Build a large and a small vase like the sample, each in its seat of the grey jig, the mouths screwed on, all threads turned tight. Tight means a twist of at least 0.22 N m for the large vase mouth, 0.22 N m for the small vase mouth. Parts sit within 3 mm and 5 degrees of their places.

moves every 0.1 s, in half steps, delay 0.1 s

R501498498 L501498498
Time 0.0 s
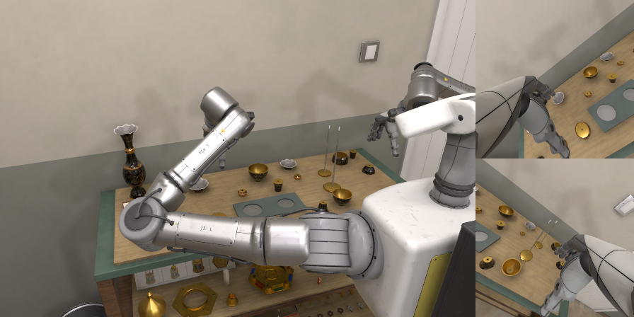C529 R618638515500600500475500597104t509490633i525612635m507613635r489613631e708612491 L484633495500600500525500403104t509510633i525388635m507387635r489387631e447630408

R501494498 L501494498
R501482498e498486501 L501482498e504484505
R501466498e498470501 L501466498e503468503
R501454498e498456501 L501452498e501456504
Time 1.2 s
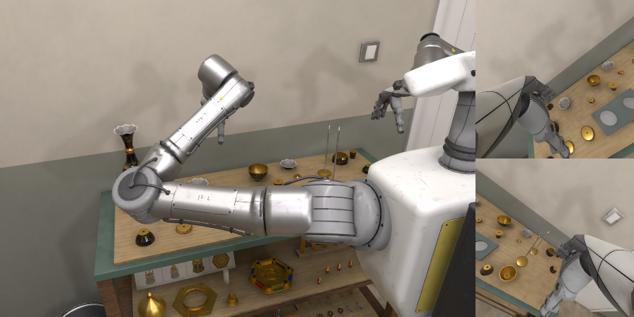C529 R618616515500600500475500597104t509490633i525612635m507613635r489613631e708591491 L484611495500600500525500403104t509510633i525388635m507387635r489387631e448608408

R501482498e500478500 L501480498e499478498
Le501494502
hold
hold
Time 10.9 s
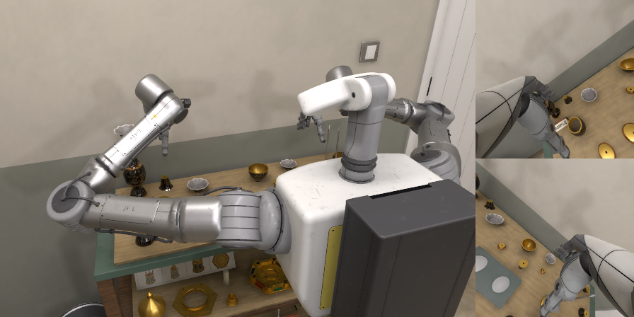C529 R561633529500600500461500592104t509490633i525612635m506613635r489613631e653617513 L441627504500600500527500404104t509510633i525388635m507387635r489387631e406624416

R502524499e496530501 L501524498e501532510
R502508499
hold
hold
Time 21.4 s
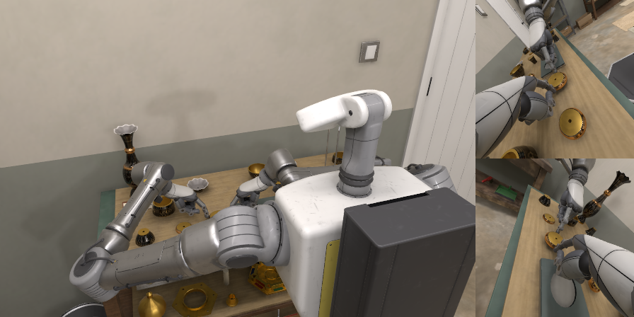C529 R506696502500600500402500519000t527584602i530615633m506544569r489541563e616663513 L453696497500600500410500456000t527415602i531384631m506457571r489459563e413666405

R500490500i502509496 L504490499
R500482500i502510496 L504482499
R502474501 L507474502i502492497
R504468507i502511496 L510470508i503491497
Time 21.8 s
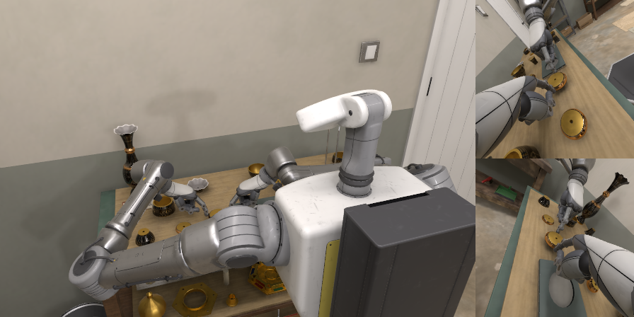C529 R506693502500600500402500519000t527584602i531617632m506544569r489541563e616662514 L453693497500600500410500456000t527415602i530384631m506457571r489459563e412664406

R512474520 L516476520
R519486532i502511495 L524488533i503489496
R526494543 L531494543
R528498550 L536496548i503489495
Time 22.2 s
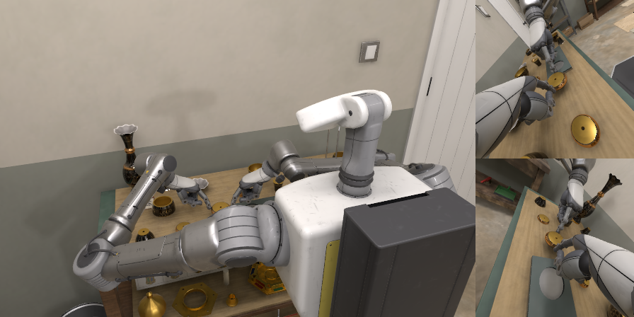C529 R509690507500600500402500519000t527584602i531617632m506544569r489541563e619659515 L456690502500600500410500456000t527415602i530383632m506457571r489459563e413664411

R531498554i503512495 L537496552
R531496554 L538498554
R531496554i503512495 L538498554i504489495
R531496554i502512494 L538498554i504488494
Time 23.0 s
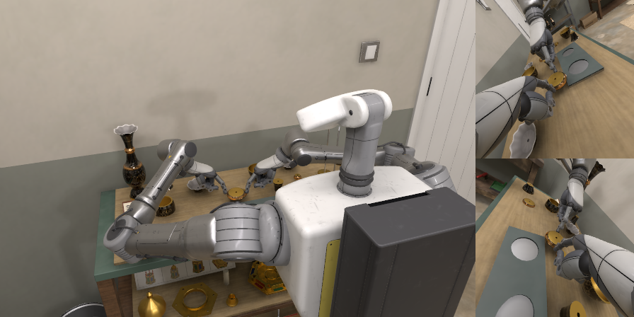C529 R523690531500600500402501519000t527584602i531618631m506544569r489541563e633653515 L469690525500600500410500456000t527415602i531382631m506457571r489459563e423665435

R521496538 L529498538
R517498533i502513495 L526498532
R513504523i502511495 L521504523i503488494
R506512513i502512495 L516514512
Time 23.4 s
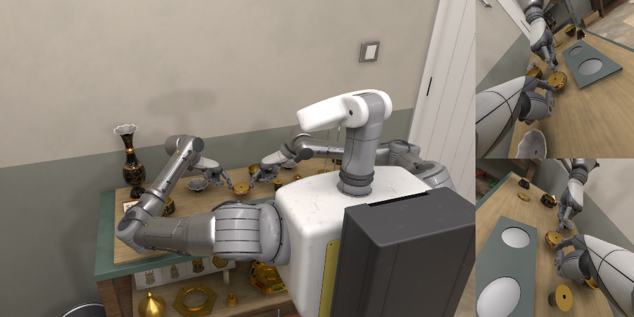C529 R528691539500600500402500519000t527584602i531618631m506544569r489541563e637650514 L473690533500600500410500456000t527415602i531382632m506457571r489459563e428664444

R501514504 L510516506
R498512499 L507512502i503488494
R497506497i502513494 L506506500
Li503487494
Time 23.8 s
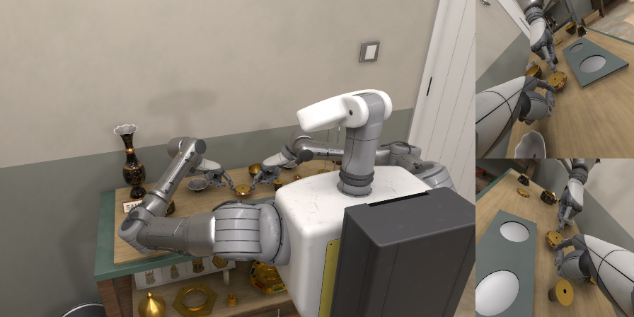C529 R529694540500600500402500519000t527584602i531618631m506544569r489541563e638652514 L474694535500600500410500456000t527415602i531382631m506457571r489459563e430666445

L506502498
hold
hold
R498500499 L506502498
R499500498i503513494 L504502499
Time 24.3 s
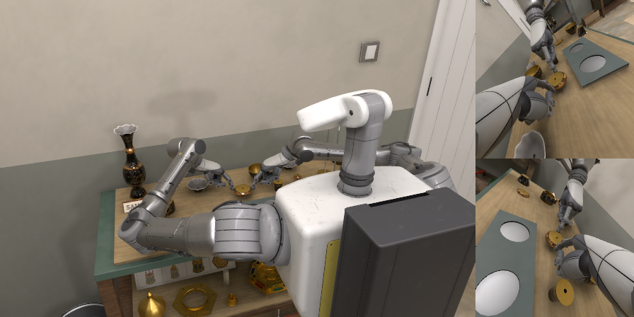C529 R529694540500600500402500519000t527584602i531618631m506544569r489541563e638652513 L474694535501600500410501456000t527415602i531382631m506457571r489459563e430666445

R501500498 L501502498
R501500498 L501500498
R501498498 L499500498
hold
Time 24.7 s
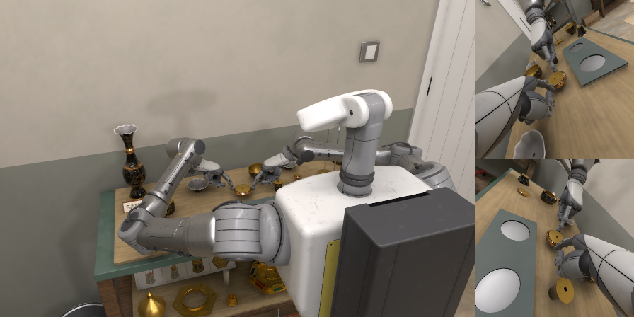C529 R529694540500600500402500519000t527584602i532621630m506544569r489541563e639652513 L474694535501600500410501456000t527415602i531380630m506457571r489459563e430666445

R501498498 L499500498
R503498497 L499500498i503492496
R503498497i501508496 L498498499i503493497
R505496496 L496498499
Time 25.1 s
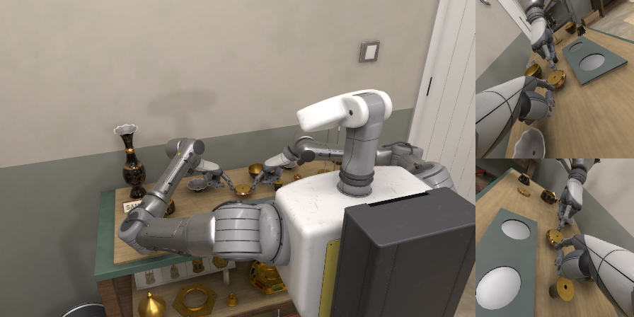C529 R530694540500600500402500519000t527584602i532623629m506544569r489541563e640652513 L473694535501600500410501456000t527415602i532377629m506457571r489459563e430666444

Ri500505497 Li502495498
Li501496498
Ri500503498 L501498498i500497499
Ri500499500 Li500499499
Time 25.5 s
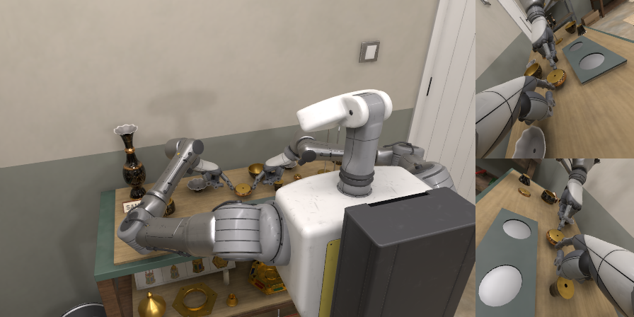C529 R531694540500600500402500519000t527584602i532625628m506544569r489541563e640652513 L472694535500600500410501456000t527415602i533374628m506457571r489459563e429666444

Ri500499501
R502498499i500498501 Li500501500
Ri500495503 Li498506502
R506486498i499495502 L498484499i498507503
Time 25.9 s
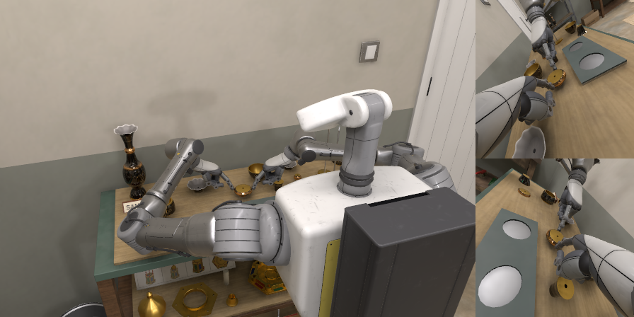C529 R531694540500600500402500519000t527584602i532624629m506544569r489541563e640652513 L472694535501600500410501456000t527415602i533374628m506457571r489459563e429666444

R508466498i499496502e506474507 L493464498i499506502
R512448499 L489446497
R516436498 L487434497
R517432502 L494432500
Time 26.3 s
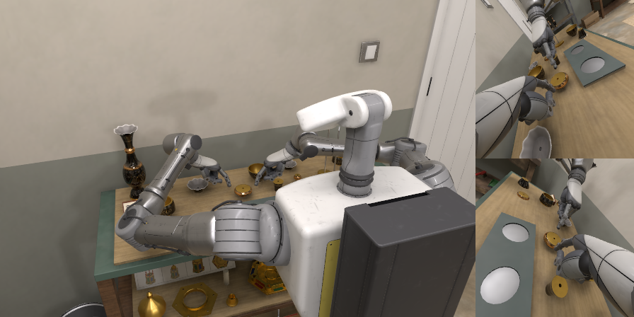C529 R533686540500600500402500519000t527584602i531619631m506544569r489541563e643645514 L470686535500600501410501456000t527415602i531381631m506457571r489459563e427660446

R516436504 L508434500
R514448506 L516446498
R512460505 L514458498
R507474502 L508476498
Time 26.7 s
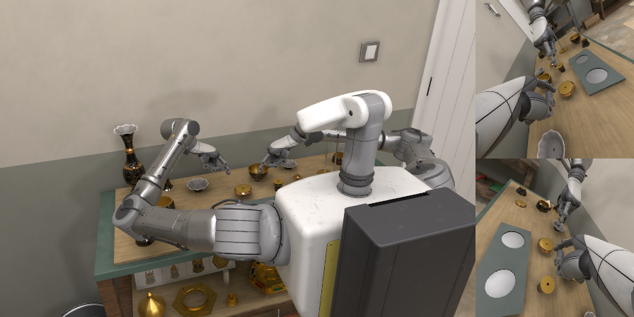C529 R535675541500600500402500519000t527584602i531619631m506544569r489541563e644639515 L471674535500600500410501456000t527415602i531381631m506457571r489459563e427656448

hold
hold
hold
hold
hold
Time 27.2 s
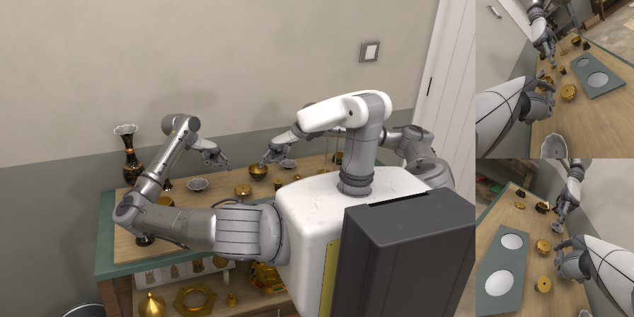C529 R536672542500600500402500519000t527584602i531619631m506544569r489541563e645637515 L472672535501600500410501456000t527415602i532381631m506457571r489459563e427654449

R499498498
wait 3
B494500500
B480500500
B466501500
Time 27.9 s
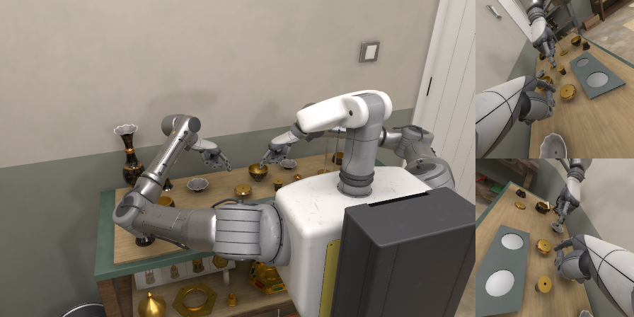C529 R536673541500600500402500519000t527584602i531619631m506544569r489541563e645637514 L472672534501600500410501456000t527415602i531381631m506457571r489459563e427654448

B460501500
B465501500
L499502502 B479500500
L499508511498500501500
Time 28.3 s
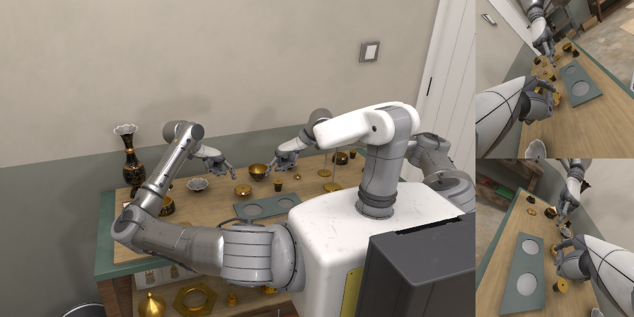C529 R541671524500600501402500519000t527584602i531619631m506544569r489541563e649637500 L477670517500600501410501456000t527415602i532381631m506457571r489459563e431654433

L499508511
hold
hold
hold
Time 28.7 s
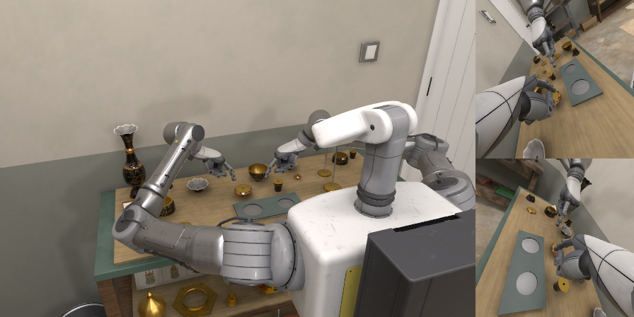C529 R540673526500600500402500519000t527584602i531619631m506544569r489541563e649638498 L476672519500600500410500456000t527415602i532381631m506457571r489459563e432654432

hold
hold
hold
hold
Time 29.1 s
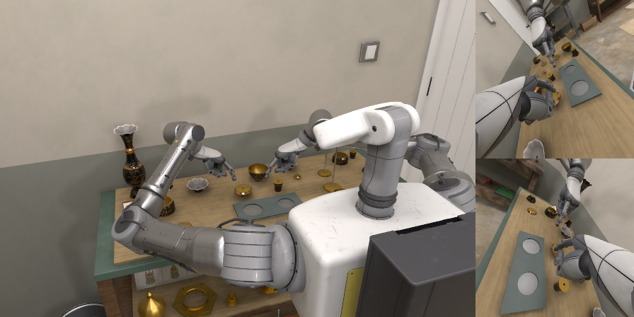C529 R541672525500600500402500519000t527584602i531619631m506544569r489541563e649637498 L477672518500600500410500456000t527415602i532381631m506457571r489459563e432654432

R498498494 L498498494
R486502487500504500500 L480502487500502500500
R468506476500506500500 L459510478500504500500
R448510462500510500500 L435514466500506500500
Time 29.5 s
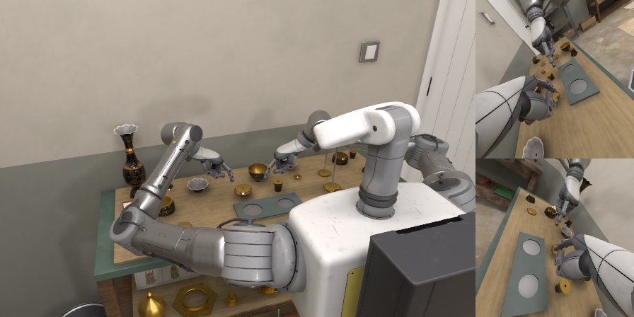C529 R539673523500600500402500521000t527584602i531619631m506544569r489541563e648638498 L474672516500600500410500457000t527415602i532381631m506457571r489459563e431654431

R433512452500514500500 L418518458500510500500
R423512447502514499500 L408516453500510500500
R421512445502514499500 L405514449498510501500
R422510445501516502500 L403508450498510501500
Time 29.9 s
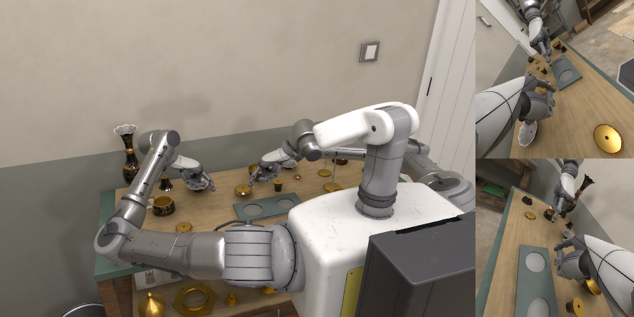C529 R523675513501600500405501530000t527584602i531619631m506544569r489541563e636642501 L455676507500600501407500463000t527415602i532381631m506457571r489459563e424655421

R422506443501516502500 L403504450500510500500
R420504443502516499500 L405504449500510500500
R420502443502516499500 L406504451498510501500
R422500443501516502500 L416516457499510502500
